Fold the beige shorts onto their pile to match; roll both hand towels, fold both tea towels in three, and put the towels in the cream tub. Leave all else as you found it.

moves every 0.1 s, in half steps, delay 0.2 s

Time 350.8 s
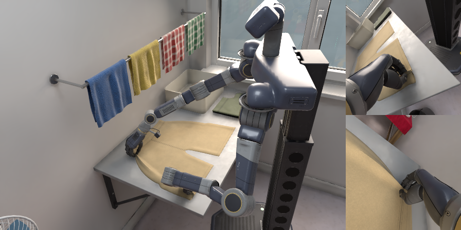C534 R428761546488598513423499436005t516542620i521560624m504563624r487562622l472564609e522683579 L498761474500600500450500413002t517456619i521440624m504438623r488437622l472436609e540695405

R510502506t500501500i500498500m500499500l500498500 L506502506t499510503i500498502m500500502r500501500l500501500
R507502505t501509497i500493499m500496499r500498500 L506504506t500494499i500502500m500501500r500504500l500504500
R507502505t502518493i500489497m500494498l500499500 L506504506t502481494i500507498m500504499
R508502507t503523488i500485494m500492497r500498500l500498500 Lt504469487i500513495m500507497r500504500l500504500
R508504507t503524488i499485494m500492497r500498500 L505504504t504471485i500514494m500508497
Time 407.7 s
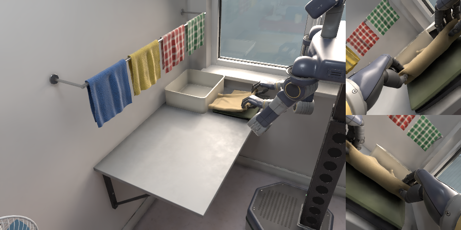C534 R621744665443578527428437528002t518545621i522563626m505561625r488555622l473556609e661714572 L597744623449578536554562442002t516457622i517439626m504441625r488446621l472446609e589707527

R510516494 L509516492
R508516493 L508516493
R506516494 L506516494
R504514495 L504514495
R503506498 L501508495
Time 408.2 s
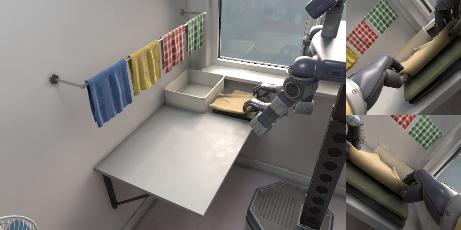C534 R623749664443578527428437529002t518545621i522563626m505561625r487556622l473556609e660714572 L599749622449578536554562442002t516457622i517439626m504441625r488446621l472446609e591707527

hold
hold
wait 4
Re512502497
hold
R506500494 L506500494
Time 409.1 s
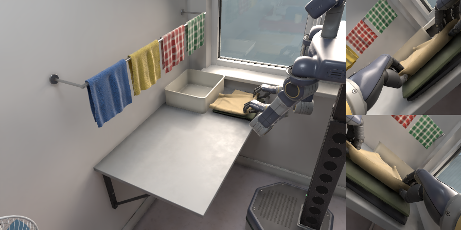C534 R624750663443578527428437528003t518545621i522563626m505561625r487556622l473556609e660714573 L599750622449578536554562442002t516457622i517439626m504441625r488446621l472446609e592708527

R512502493 L509502492e502496508
R513502490 L511502491e502498508
R513502490 L511502491
R514502492 L513502490
R512502493 L513500490
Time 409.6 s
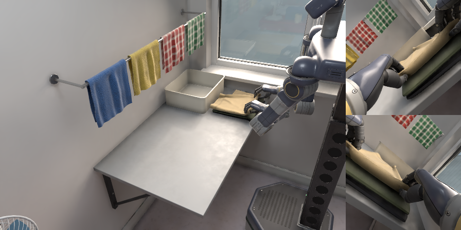C534 R625751662443578527428437528003t518545621i522563626m505561625r487556622l473556609e661714572 L601751621449578536554562442002t516457622i517439626m504441625r488446621l472446609e592707528

R509500495
L502500496
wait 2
R499498498t501523488i498478492m500490496 L499500498t503474487
R497498502t501521490i498480493m500491496 L496498500t501486494i503516494m500505497r500499500l500496500
R495498503t500514494i498484495m500493497r500500499l500502500 L494498501t499502500i503506498m500500499r499495501l500493500
